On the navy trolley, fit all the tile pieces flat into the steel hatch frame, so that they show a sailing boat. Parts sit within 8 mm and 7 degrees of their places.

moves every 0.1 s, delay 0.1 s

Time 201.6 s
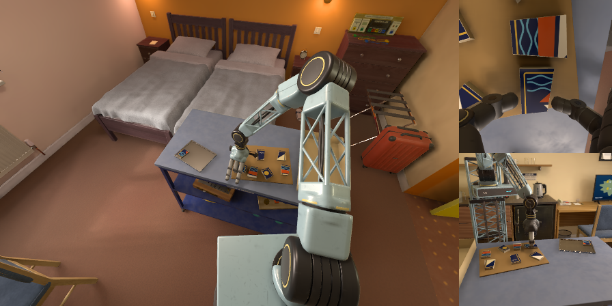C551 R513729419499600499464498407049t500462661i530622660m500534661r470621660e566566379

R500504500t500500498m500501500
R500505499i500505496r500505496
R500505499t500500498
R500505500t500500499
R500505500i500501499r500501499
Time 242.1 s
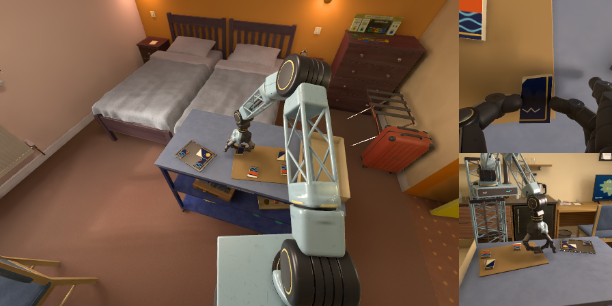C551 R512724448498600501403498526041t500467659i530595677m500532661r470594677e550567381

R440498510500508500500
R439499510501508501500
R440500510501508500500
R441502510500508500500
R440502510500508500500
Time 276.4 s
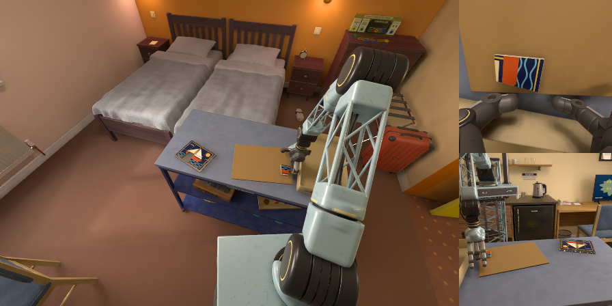C551 R595730420499600500511500599049t500463659i530624657m500535661r470625656e586558368

hold
R500501499
R499503499
R499505498
R499506499
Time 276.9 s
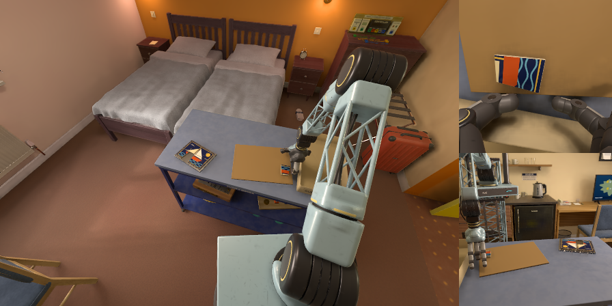C551 R595731420500600500511500599049t500463659i530624657m500535661r470625656e586559369

R500506499
R500506500
R500505500
R500504500
R500503500
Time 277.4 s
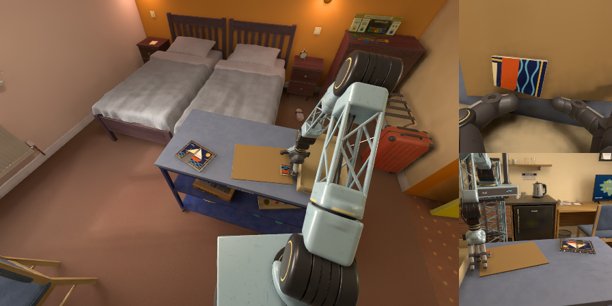C551 R595734419500600500511500599049t500463659i530624657m500535661r470625656e586561370

hold
hold
hold
R498499501
R496500502
R493500503
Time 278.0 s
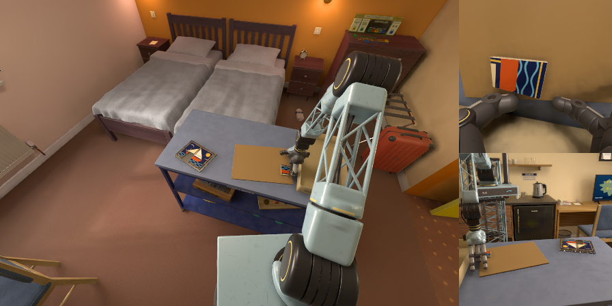C551 R594735420500600500511500599049t500463659i530624657m500535661r470625656e586562371

R491500503
R489500504
R488500504
R487500505
R487500505
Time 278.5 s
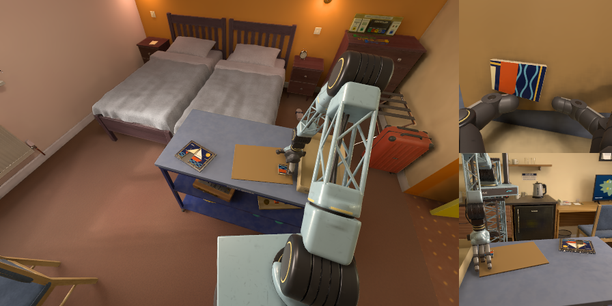C551 R588735422500600500511500599049t500463659i530624657m500535661r470625656e582562372

R487500505
R487500505
R487500505
R487500504
R488500504
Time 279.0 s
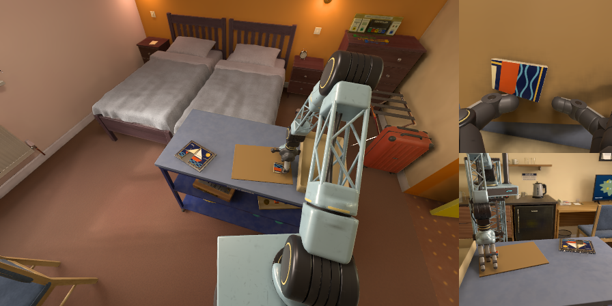C551 R582735424500600500511500599049t500463659i530624657m500535661r470625656e578562374

R489500504
R492500503
R495499501
R498498500t500500499
R501496500
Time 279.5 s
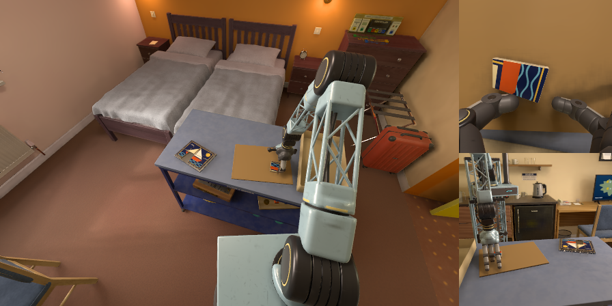C551 R578734426500600500511500599049t500463659i530624657m500535661r470625656e574562375

R501492500
R501489499t500500501
R500492499t500500501
R500497500
hold
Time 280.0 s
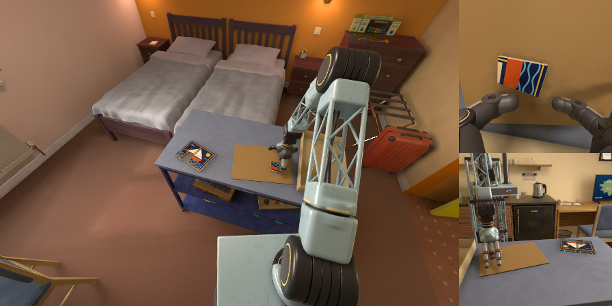C551 R578731426500600500511500599049t500463659i530624657m500535661r470625656e574559373

hold
R499489500500503500500
R499478499500507500500
R497471498500515500500
R496471497500523499500
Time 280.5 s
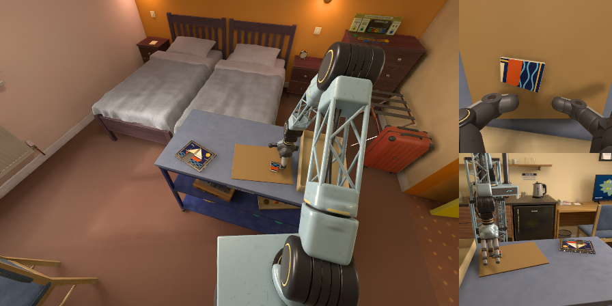C551 R578725425500600501518499598049t500463659i530624657m500535661r470625656e573556371

R494474496500531499500
R492478495500538500500
R492484494500543500500e473488494
R492490495500546499500e470492497
R491498494499547499500
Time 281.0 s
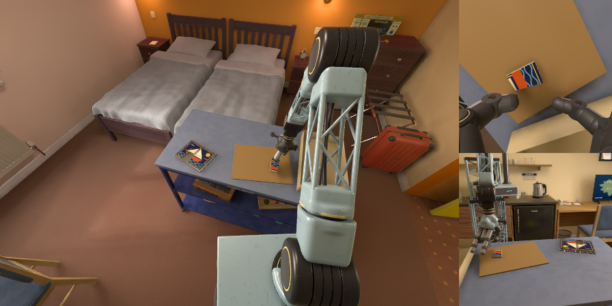C551 R574713423501600501581499559049t500463659i530624657m500535661r470625656e558545365

R490505493499546499500
R491512494500544499500
R492518495500541498500
R494523495500535499500
R495526497500527499500
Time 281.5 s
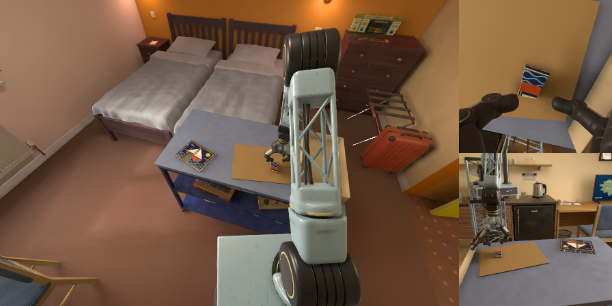C551 R569720419502600499599498485049t500463659i530624657m500535661r470625656e543550370

R498527497500518499500
R498524498500510499500
R499515499500504500500
hold
hold
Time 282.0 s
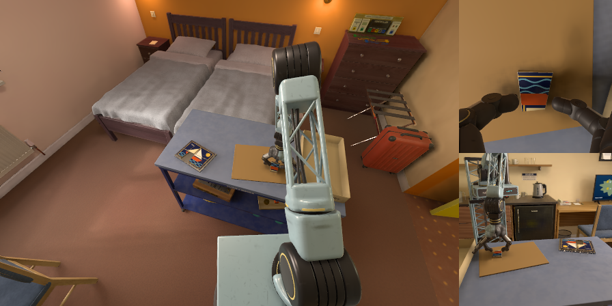C551 R568730419502600499594497466049t500463659i530624657m500535661r470625656e541558375

hold
R499500500
R499502500
R499504500
R499505500
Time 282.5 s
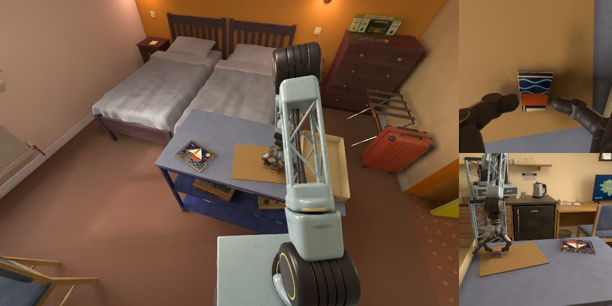C551 R568731419502600499594498467049t500463659i530624657m500535661r470625656e541558375

R499505500501500500500
R499505500
R500505500
hold
hold
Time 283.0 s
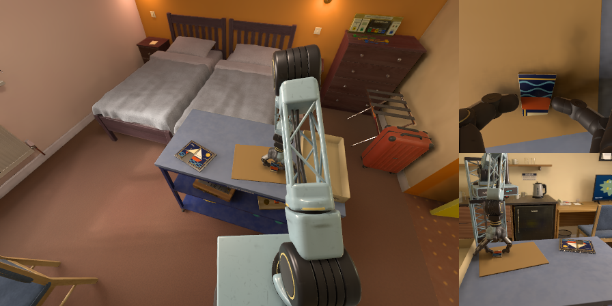C551 R568733419502600500594498467049t500463659i530624657m500535661r470625656e542560376

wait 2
Rt500501499m500498499
Rt500505499m500495499
hold
Rm500495500
Rt500503500m500495500
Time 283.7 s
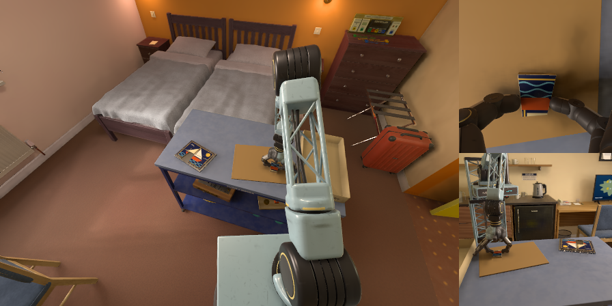C551 R568733419502600500594498467042t500466658i530624657m500531660r470625656e542560376

Rm500498499
Rt500507498i500495504m500492497r500495504
Rt500510496i500493506m500486493r500493506
Rt500511496i500493506m500483493r500493506
Ri500492506r500492506
Ri500492506r500492506
Ri500492506r500492506
